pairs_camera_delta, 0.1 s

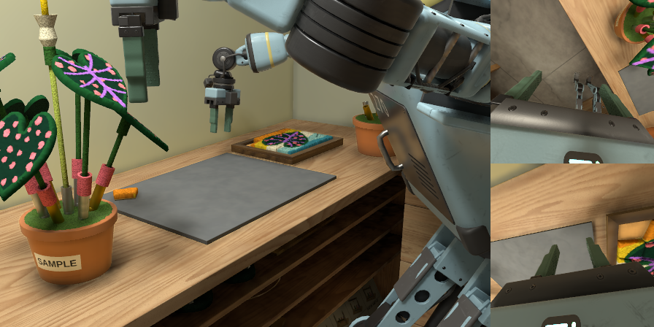R -75 -107 1634, -7 98 17, 63 -9 77, 52. L -124 -99 664, 2 96 30, -4 -29 95, 110. Base. Camera 470, -2 -96 -29

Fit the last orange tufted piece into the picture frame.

R: position x=-46 y=+13 z=-39 rotation rx=+0.4 ry=-3.3 rz=-1.2
